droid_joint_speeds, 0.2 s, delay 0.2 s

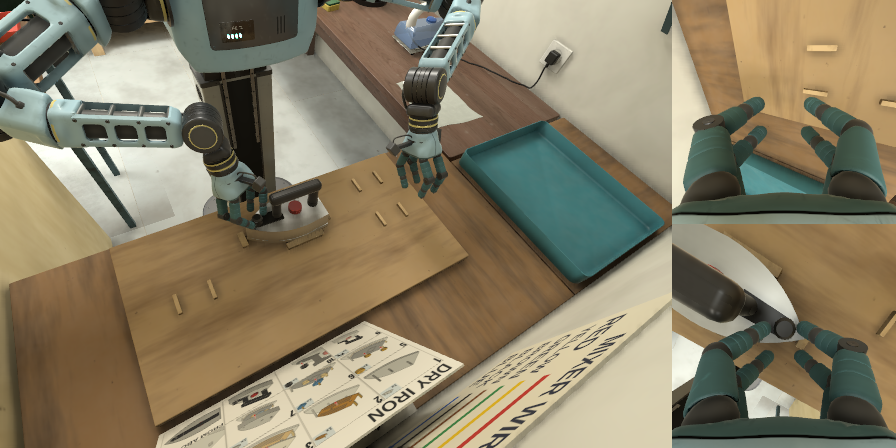R joints 68 62 -91 134 -126 68 -44, 388 -142 884, 29 18 -94, 52 -85 -1, 26, tips 19 -21 131, 19 21 131, -19 20 131, -19 -20 131. L joints 89 63 -100 119 -119 67 -116, 503 230 934, 43 0 -91, -91 0 -43, 40, tips 19 28 131, 19 -28 131, -19 -28 131, -19 28 131. Torso joints 710. Base. Camera 803 -249 1507, -42 36 -83, 49 86 13

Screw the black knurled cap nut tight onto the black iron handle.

[0.26, -0.29, -0.07, -0.78, 1.25, 0.21, -2.96, 0.77, 0.000, 0.000, 0.000, 0.000, 0.000, 0.000, 0.000, 0.000, 0.000, 0.000, 0.000, 0.000, 0.00, 0.00, 0.00, 0.00, 0.00, 0.00, 0.00, 0.64, 0.000, 0.000, 0.000, 0.000, 0.000, 0.000, 0.000, 0.000, 0.000, 0.000, 0.000, 0.000, 0.000, 0.000, 0.000, 0.00]
